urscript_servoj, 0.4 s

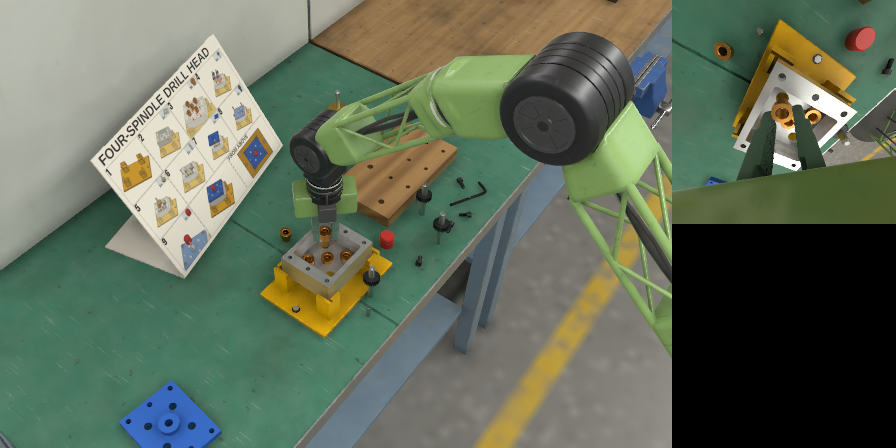R joints 6 41 92 0 47 46, 914 -95 98, 0 0 -100, -79 -61 0, 23. Torso joints 572. Base. Camera 426 695 1202, 33 -57 -75, -86 -51 0
servoj([0.1106, 0.7230, 1.5970, -0.0003, 0.8255, 0.7996])
rq_move(199)
set_torso([0.572])
set_base([0.000, 0.000, 0.0000])

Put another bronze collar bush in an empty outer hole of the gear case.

servoj([0.1103, 0.7269, 1.5999, 0.0000, 0.8188, 0.7998])
rq_move(224)
